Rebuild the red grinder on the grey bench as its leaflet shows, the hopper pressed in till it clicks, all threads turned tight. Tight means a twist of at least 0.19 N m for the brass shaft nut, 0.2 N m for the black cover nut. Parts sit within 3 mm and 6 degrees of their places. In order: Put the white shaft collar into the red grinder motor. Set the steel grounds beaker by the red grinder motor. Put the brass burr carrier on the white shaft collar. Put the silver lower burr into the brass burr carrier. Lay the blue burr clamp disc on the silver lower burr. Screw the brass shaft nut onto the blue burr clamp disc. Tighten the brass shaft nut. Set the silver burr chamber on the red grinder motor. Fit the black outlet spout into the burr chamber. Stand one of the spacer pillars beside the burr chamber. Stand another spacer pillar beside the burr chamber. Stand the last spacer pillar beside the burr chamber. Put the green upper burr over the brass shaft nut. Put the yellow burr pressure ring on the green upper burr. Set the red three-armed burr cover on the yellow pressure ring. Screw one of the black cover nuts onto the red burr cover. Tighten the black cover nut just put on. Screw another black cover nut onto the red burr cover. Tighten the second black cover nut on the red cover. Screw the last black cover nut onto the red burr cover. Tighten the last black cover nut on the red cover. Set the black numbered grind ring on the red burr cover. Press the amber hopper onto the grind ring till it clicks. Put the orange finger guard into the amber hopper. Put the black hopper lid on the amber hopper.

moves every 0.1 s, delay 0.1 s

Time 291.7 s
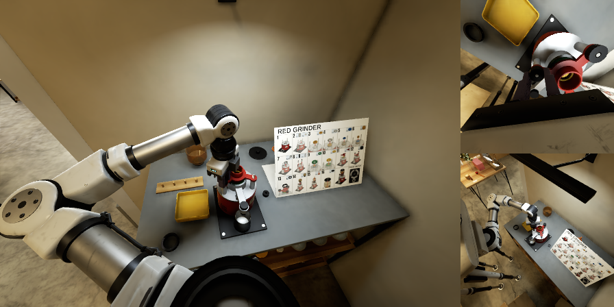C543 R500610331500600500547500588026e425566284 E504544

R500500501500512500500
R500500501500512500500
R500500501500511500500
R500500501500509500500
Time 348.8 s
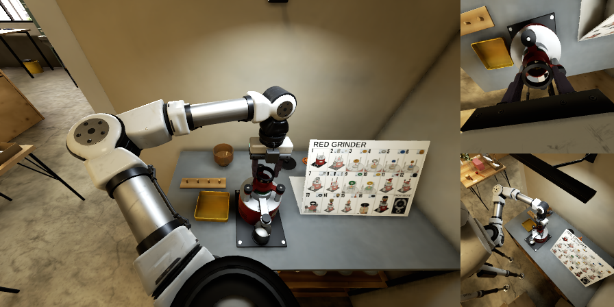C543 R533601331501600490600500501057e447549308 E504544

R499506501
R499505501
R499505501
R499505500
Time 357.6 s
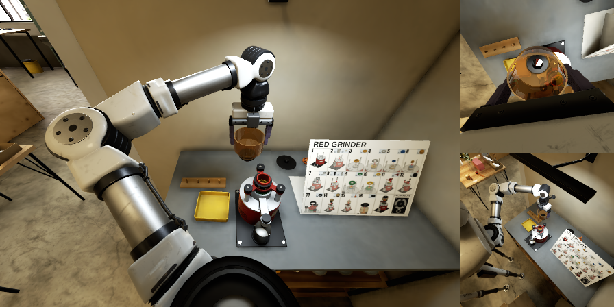C543 R523583348500600502600500501098e446541302 E504544

R521493464
R518501470
R512509480
R507513489
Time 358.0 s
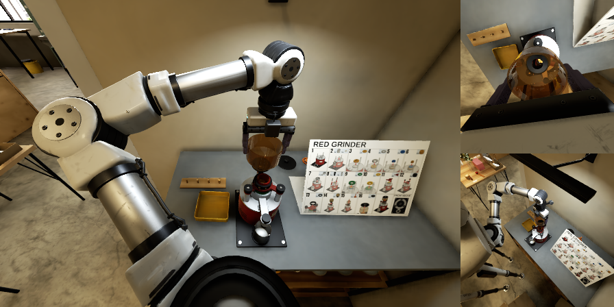C543 R531581333500600501600500501098e448539302 E504544

R503511496
R501507499
hold
hold
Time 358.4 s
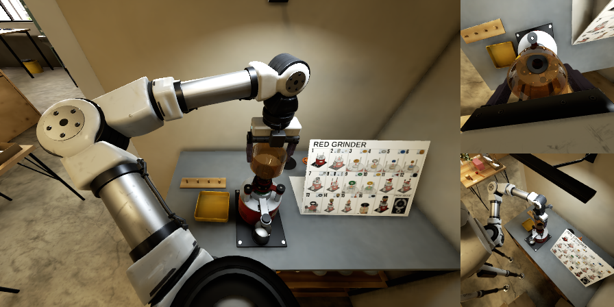C543 R532585332501600501600499501098e448540303 E504544

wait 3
R500501500
R500503500e500505503
R501505499e500511507
R501505499e501512508
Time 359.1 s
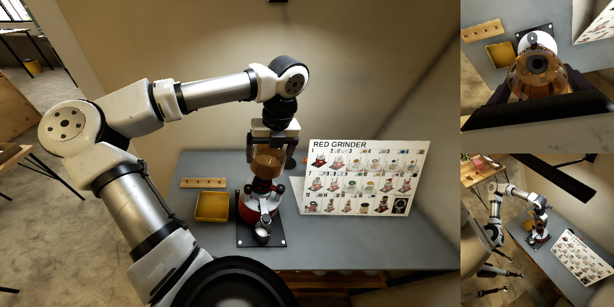C543 R532586332501600501600499501098e447542304 E504544

R501505500e501510506
R500505500499500501500
R499505500
R500505500500500500500
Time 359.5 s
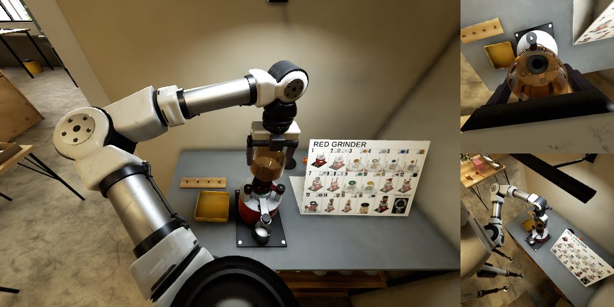C543 R533588332500600500600500501098e448545306 E504544

R500505500
R500505500
R500506500
R500506500
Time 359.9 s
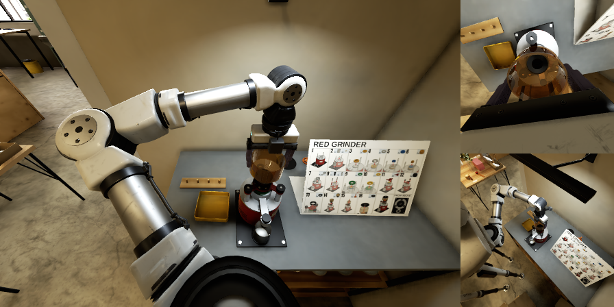C543 R533590332500600501600500501098e447546306 E504544

R500504500
R500500500
hold
hold
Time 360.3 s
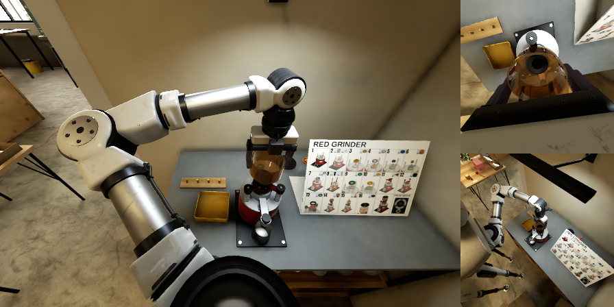C543 R533591332500600500600500501098e447546306 E504544

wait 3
R500502500
R500504500
R500507500
R500509500
R500512500
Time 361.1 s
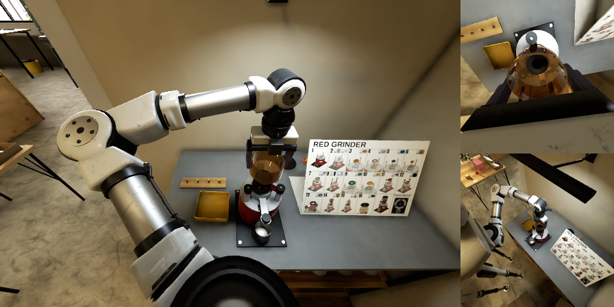C543 R533591332500600501600500501098e447546306 E504544

R500514500
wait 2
R500509500
R500506500
R500502500
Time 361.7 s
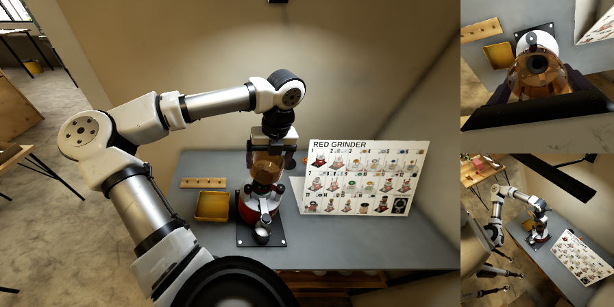C543 R533591332500600501600500501098e447547306 E504544

R500498500
hold
hold
R500498500500500500512
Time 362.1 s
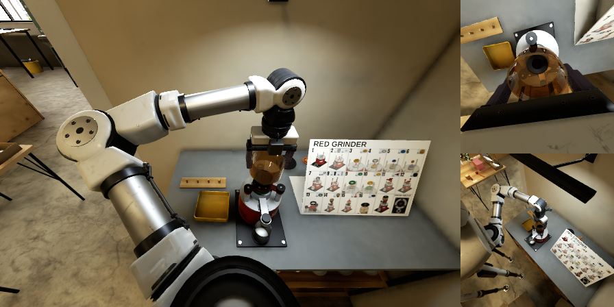C543 R532591331500600501600500501098e447546306 E504544

hold
hold
hold
hold
hold
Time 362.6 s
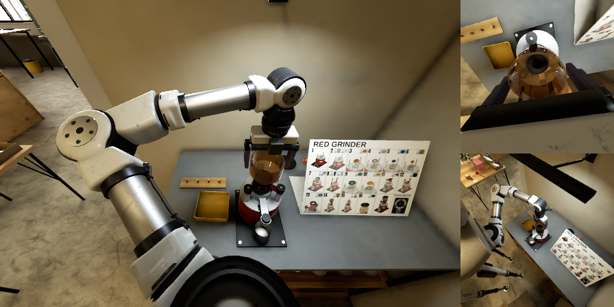C543 R533590332500600501600500501110e447546306 E504544

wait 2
R500498500
R500491500e500490500
R500483500e500482500
R500480500e500478500
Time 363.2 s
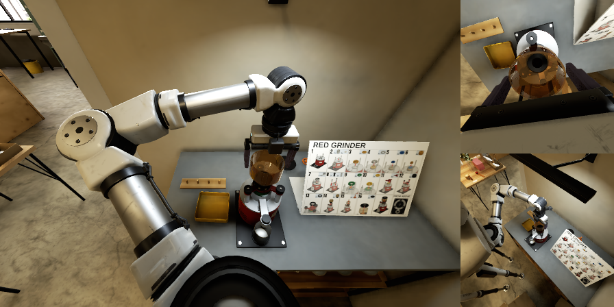C543 R533590332500600501600500501110e447546306 E504544

R500483500e500482500
R500489500e500488500
hold
hold
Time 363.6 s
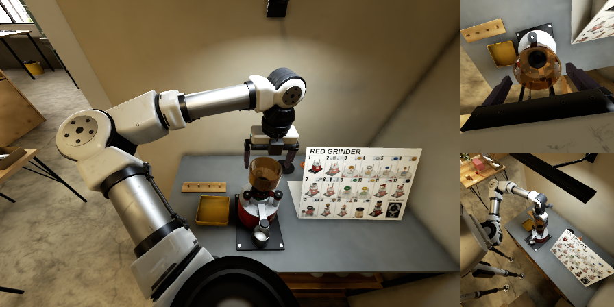C543 R533591332500600501600500501110e447546306 E504544

hold
hold
R502494502500498500460
R505488505499496500460
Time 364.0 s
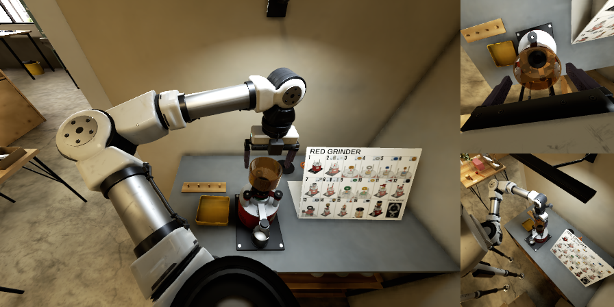C543 R533590332500600501600500502110e447546306 E504544

R516486513498488500460
R527488523497480500460
R536493531496474500460e537498528
R541498535496470499460e540505531
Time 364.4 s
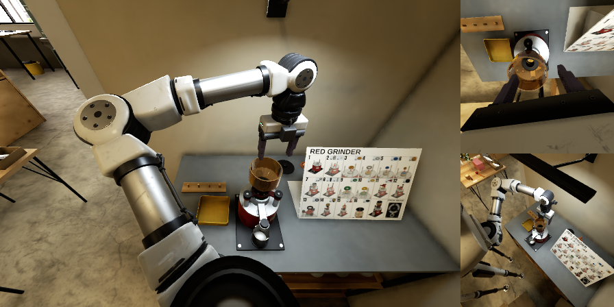C543 R543585341501600496596500527067e458542313 E504544

R544503537496467498463e542502526
R546505539496466497500e543498521
R548505541497465496500e543510523
R549505543497464496500e544516523
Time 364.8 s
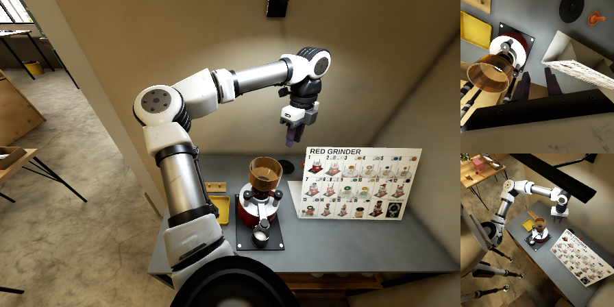C543 R560586355507599491576501565030e472542321 E504544

R550506543497464495500
R550506543498463495500
R550506544500463494500
R550507545501464494500
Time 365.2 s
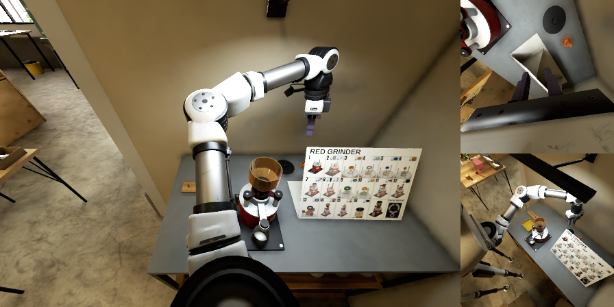C543 R580588372517598492533502595030e492547329 E504544

R548513544501465494500
R546520542502466494500
R538528535502472495500
R529535527502478496500
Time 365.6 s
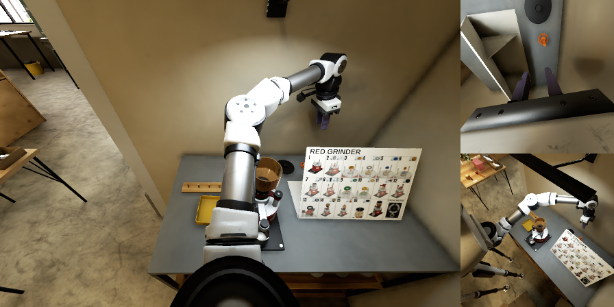C543 R600594390526596504483501599030e513551332 E504544

R519539520502485497500
R513541514502489498500
R508542509502493499500
R506540505501496499500
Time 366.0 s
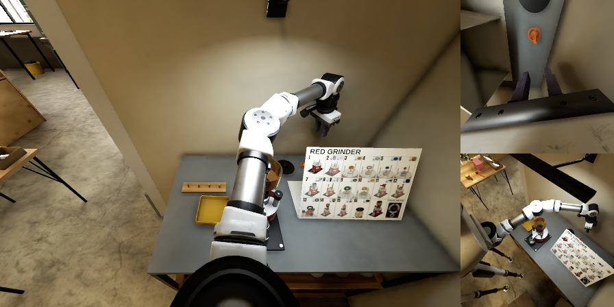C543 R608613398528595511462500593030e523562333 E504544

R503531503
R501521501
R500511500
R499507500
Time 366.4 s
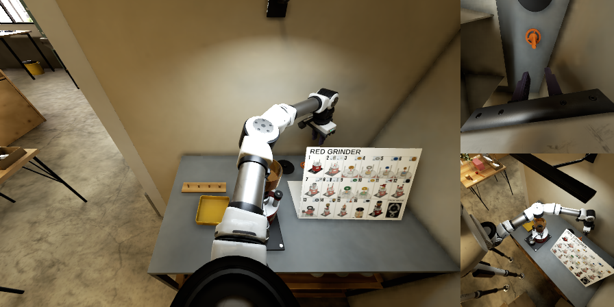C543 R609623399528595512461500592030e523567334 E504544

hold
hold
hold
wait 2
Re501494499
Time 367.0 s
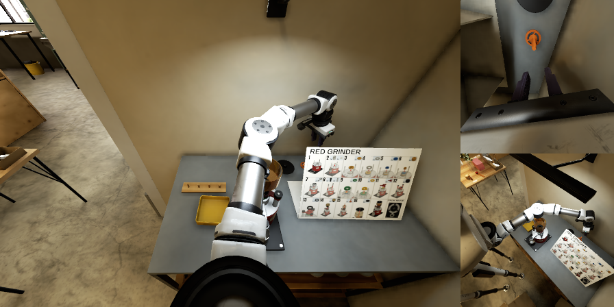C543 R609624399528595512461500592030e523567334 E504544

Re503486497
Re504480495
Re506480495
R500499501e507480493
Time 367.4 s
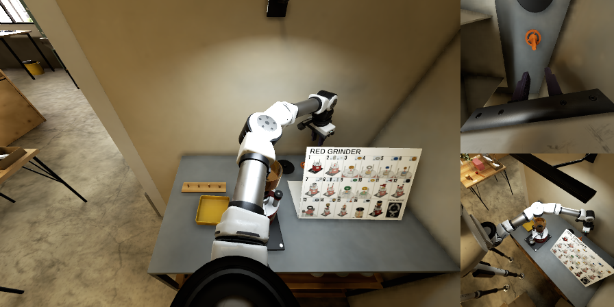C543 R609624399528595512461500592030e524562333 E504544

R500500501500499500500e508481492
R499499501e509483493
Re509485493
Re510485492
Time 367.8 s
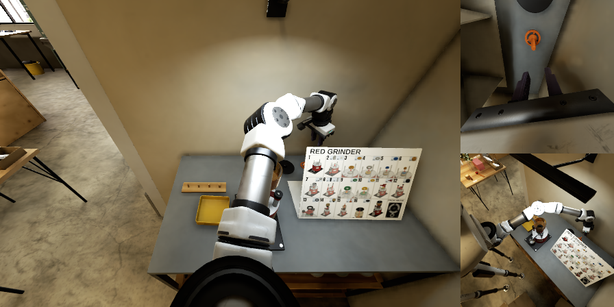C543 R609624399528595512460500592030e528554330 E504544

R500500500e513486492
Re512487491
R500499501
hold
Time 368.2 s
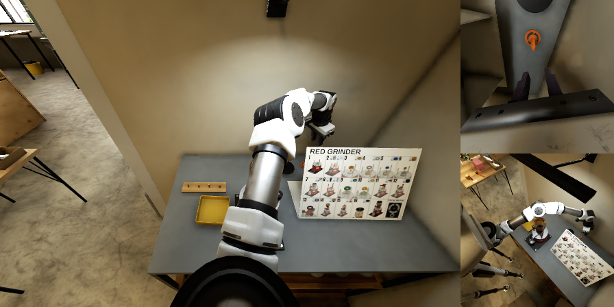C543 R609624399528595512461500592030e533548327 E504544

hold
hold
R499505499
R499511499
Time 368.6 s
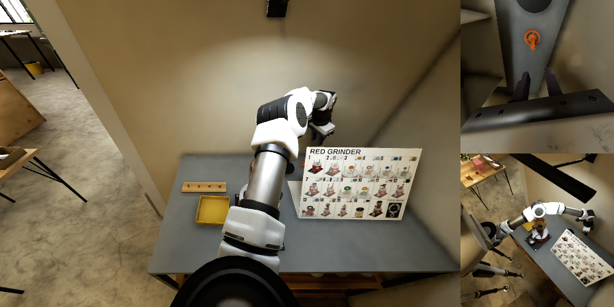C543 R609624399528595512461500592030e533548327 E504544

R499519499e496510505
R499525499e493515507
R500528499e493518507
R500526499e495517506
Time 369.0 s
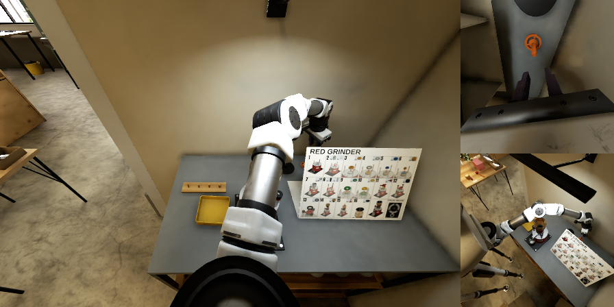C543 R609634398528595512461500592030e531554329 E504544

R500521499e495514504
R500514499e496509502
R500507499e498504501
Re498501500
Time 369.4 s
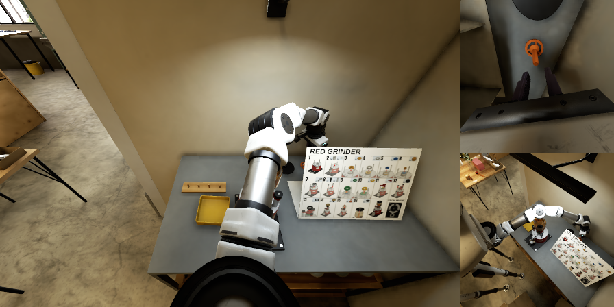C543 R609640398528595512461500592030e530558331 E504544

hold
hold
R500503500
R501506500
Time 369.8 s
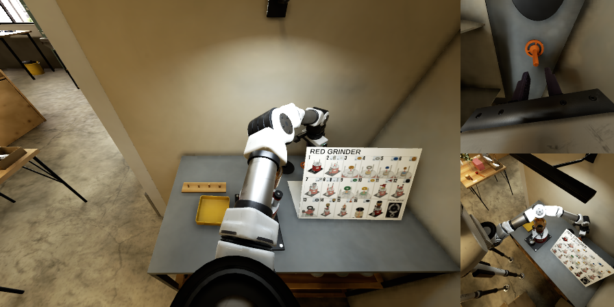C543 R609640398528595512460500592030e530559331 E504544

R501513499e496512503
R501518499e494517504
R500521500e495519504
R501519500
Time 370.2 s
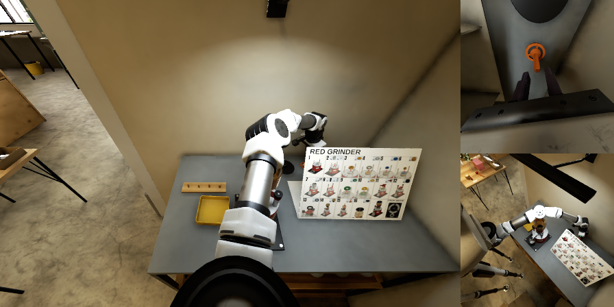C543 R609647398528595512460500592030e529565332 E504544

R500515500
R500509500
R500504500
hold
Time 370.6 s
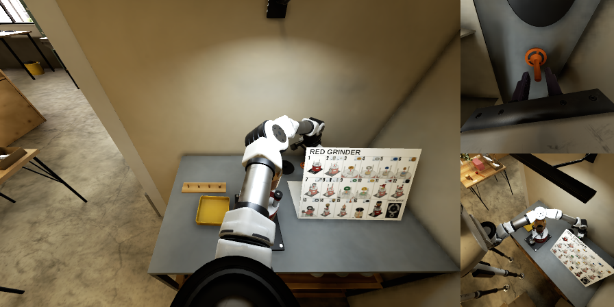C543 R609652398528595512460500592030e529568333 E504544

hold
R500500500500500499469
hold
hold
hold
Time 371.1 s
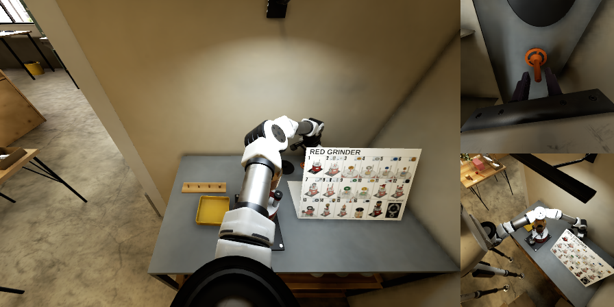C543 R609652398529595512460501592026e529568333 E504544

hold
hold
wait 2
R500494500
R500485500
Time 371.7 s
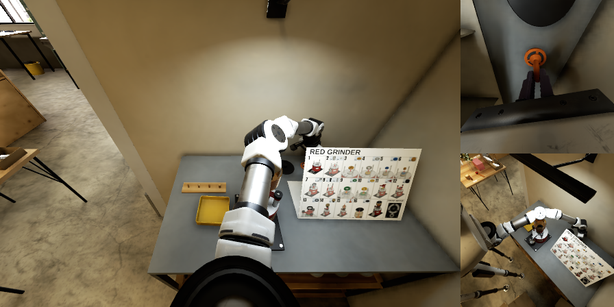C543 R609652398529595512460501592012e529568333 E504544

R499471500
R498459499
R497446498e489474497
R496438495e488471496
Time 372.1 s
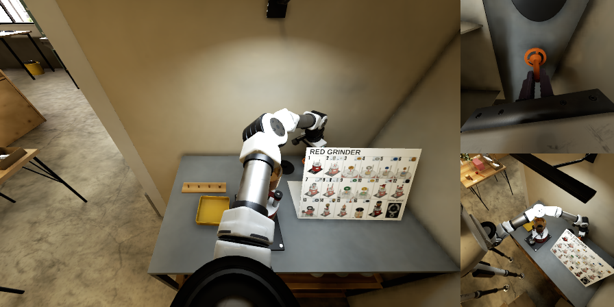C543 R608638398529595512460500592012e525559332 E504544

R493435494500501501500e485469493
R491434491e483471494
R487437488e477476495
R483440484499501500500e471483497
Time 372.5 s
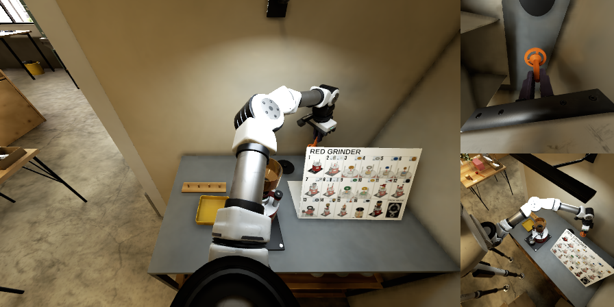C543 R606613395528595513461499592012e520549330 E504544

R477443479e463491499
R472448475499502500500e458497499
R466455470499502500500e453503499
R460464465499502500500e449509499
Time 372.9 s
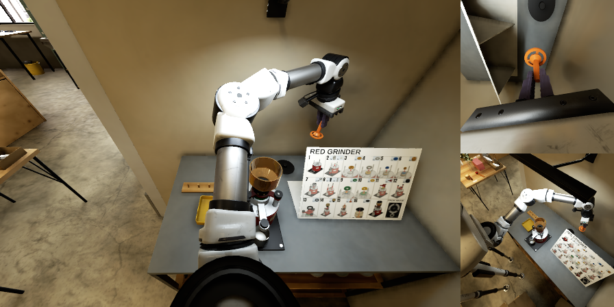C543 R595586385529595512463499593012e500543329 E504544

R455473461499502500500e445506494
R452481458499503500500e445506490
R451485457499503500500e446509487
R451487457499503500500e448507483
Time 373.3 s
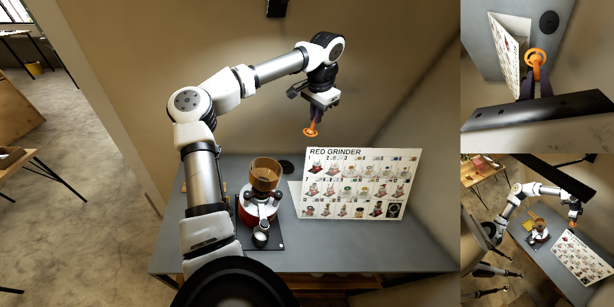C543 R578576371529595512466499594012e483545326 E504544

R452488458
R453489458498502500500
R455491459498503500500
R456493461499503500500
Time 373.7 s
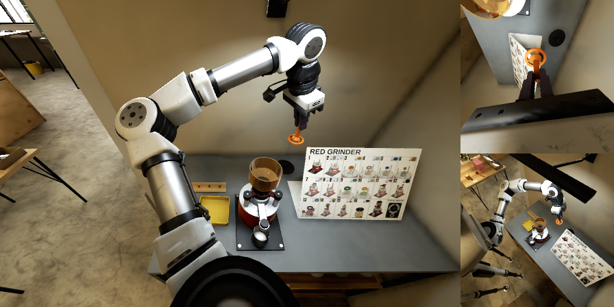C543 R555570351530595511469499595012e456547315 E504544

R460497465499503500500
R464501469e467508472
R471508474498502500500e471508474
R477513478
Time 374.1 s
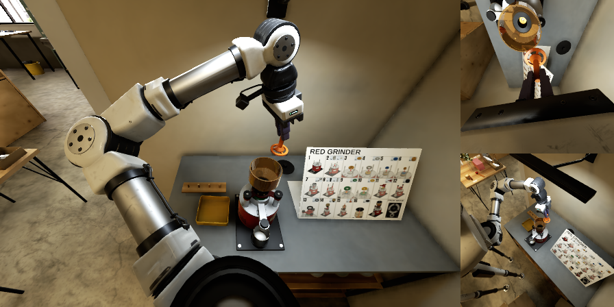C543 R541569338530595510472499596012e445550306 E504544

R485516485
R491516492
R497512497
R499507500
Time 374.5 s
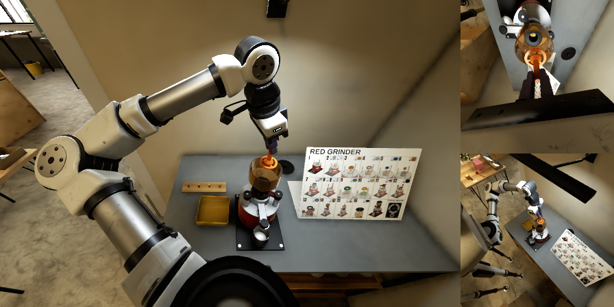C543 R533575331530595509473500596012e437555299 E504544

R500503500
R500501500
hold
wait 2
R499507499
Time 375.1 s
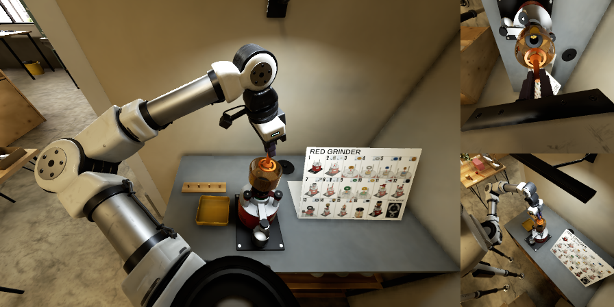C543 R533577332530595509473500596012e437555299 E504544

R498515499501500500500
R499523499
R500529500
R500533500
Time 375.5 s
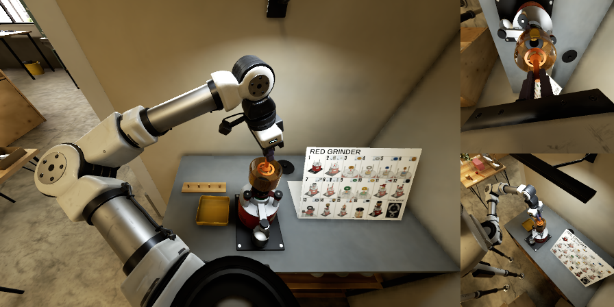C543 R533584331530595509473499596012e435560298 E504544

R500533500
R500528499
R500522499
R500514500
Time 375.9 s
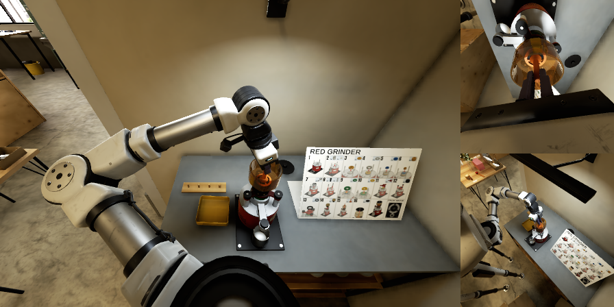C543 R533596331530595509473499596012e433565297 E504544

R500507500
hold
R500501500
hold
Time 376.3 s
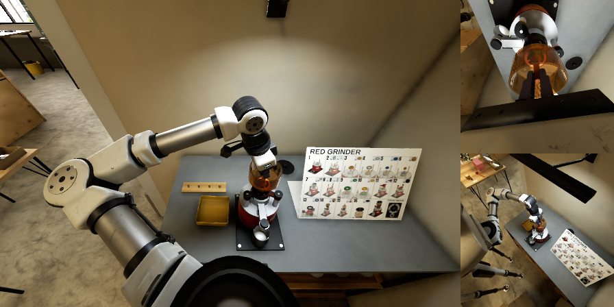C543 R533600331530595510472499596012e433567297 E504544

hold
R500500500500500500526
hold
hold
hold
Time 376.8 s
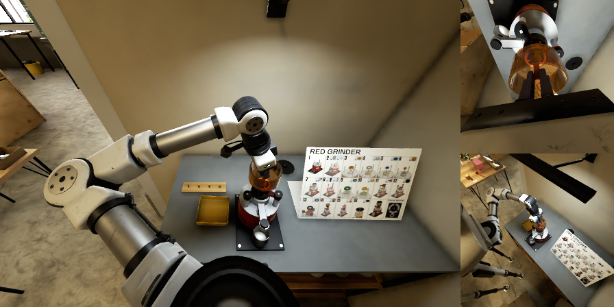C543 R533600331530595510473499596026e433567297 E504544

hold
hold
R500498500
R500493500
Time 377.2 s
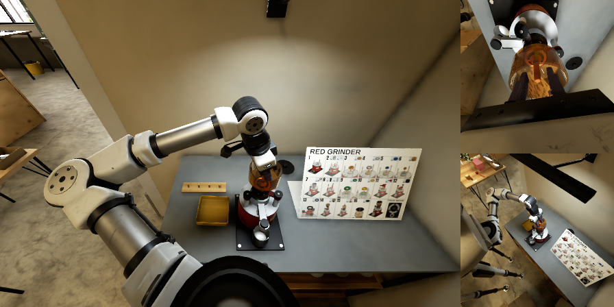C543 R533600331530595510473499596038e433567297 E504544

R500485500
R502472504
R507463510
R518473524500501499500
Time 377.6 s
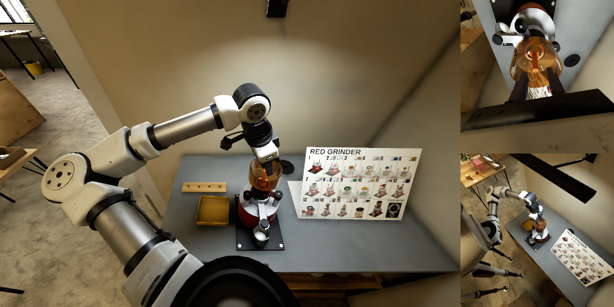C543 R534589333530595510473499596038e435561299 E504544

R529489539
R535504547500501500500
R536512547501501500500
R535518546
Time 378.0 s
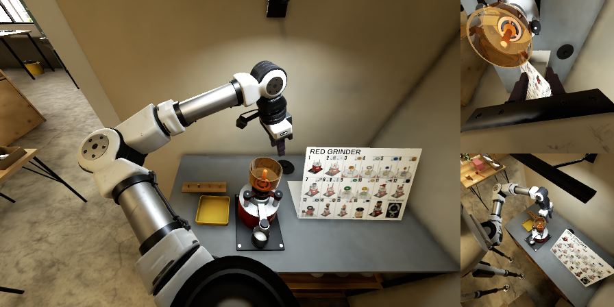C543 R547588351531595508474500597038e449558313 E504544

R535521547501501499500
R536524549
R537527550501501499500
R536533549
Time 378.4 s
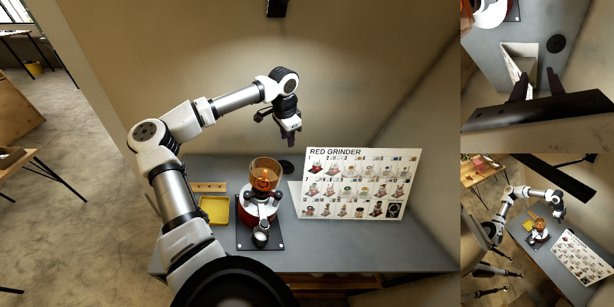C543 R560596368532594508476500597038e461561322 E504544

R533539545
R528544538501501499500
R523546531
R517546524
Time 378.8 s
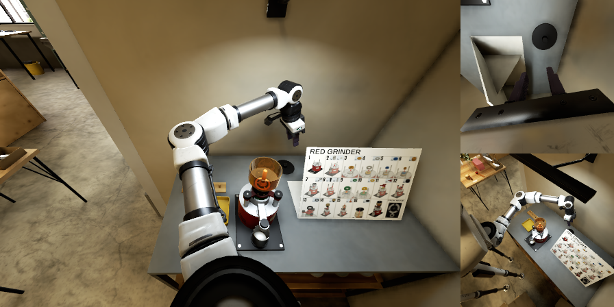C543 R575614387533594507477501597038e481571332 E504544

R513546518
R510546514501500500500
R508547511
R506546507
